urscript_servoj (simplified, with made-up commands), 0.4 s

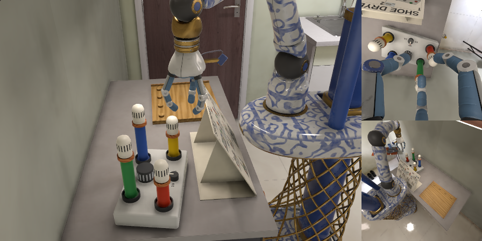R joints -37 21 0 82 0 77 -30, 442 290 1152, 1 0 -100, 38 92 1, 49, tips 0 -32 146, 28 16 147, -28 16 147. Torso joints 576. Base. Camera 494 1039 1552, -4 -86 -51, -100 6 -3
servoj([-0.6545, 0.3641, -0.0037, 1.4261, -0.0040, 1.3429, -0.5238])
rq_move(168)
set_thumb([0.000, -0.032, 0.146])
set_index([0.028, 0.016, 0.147])
set_middle([-0.028, 0.016, 0.147])
set_torso([0.576])
set_base([0.000, 0.000, 0.0000])

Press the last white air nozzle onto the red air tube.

servoj([-0.6549, 0.3599, -0.0027, 1.4567, -0.0044, 1.3244, -0.5223])
set_middle([-0.028, 0.017, 0.147])
set_base([0.000, 0.000, 0.0001])
